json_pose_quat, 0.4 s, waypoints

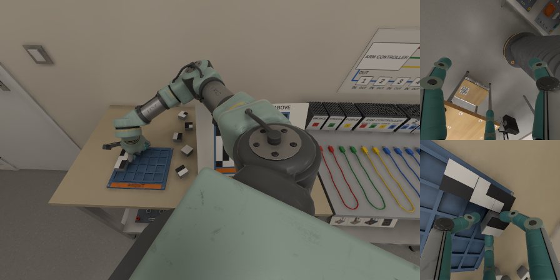R 569 -316 47, 37 -13 -92, 35 -90 26, 42, tips 0 -29 146, 26 13 146, -27 13 146. L 354 384 407, 0 0 -100, 0 -100 0, 142, tips 0 82 147, 71 -41 147, -71 -41 147. Base. Head -62 50. Camera 62 -67 670, 30 -56 -77, -88 -48 0
{"right": {"position": [0.569, -0.316, 0.047], "rotation": [0.102, 0.959, 0.201, 0.171], "gripper": 0.042, "thumb": [0.000, -0.029, 0.146], "index": [0.026, 0.013, 0.146], "middle": [-0.027, 0.013, 0.146]}, "left": {"position": [0.354, 0.384, 0.407], "rotation": [0.001, 1.000, 0.000, -0.001], "gripper": 0.142, "thumb": [0.000, 0.082, 0.147], "index": [0.071, -0.041, 0.147], "middle": [-0.071, -0.041, 0.147]}, "base": [0.000, 0.000, 0.000], "head": [-1.074, 0.874]}

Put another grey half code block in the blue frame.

{"right": {"position": [0.567, -0.315, 0.042], "gripper": 0.039, "index": [0.023, 0.014, 0.146], "middle": [-0.023, 0.014, 0.146]}}
